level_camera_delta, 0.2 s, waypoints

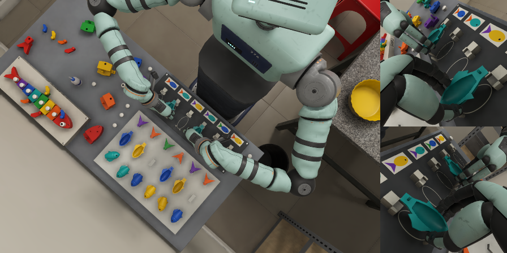R -92 979 147, 0 100 -1, 75 -1 -66, 23, tips 12 20 104, 20 57 106, 6 54 105. L 14 981 50, 0 100 0, 79 0 -61, 22, tips 14 -20 105, 21 -57 106, 6 -54 105. Base. Camera 1838, 0 100 9, 100 0 0

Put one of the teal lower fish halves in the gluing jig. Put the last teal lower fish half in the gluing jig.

R500500500500500500485t501514496i499492498m500493498 L500500499500500500485t502485496i499509498m500506498 B500500500
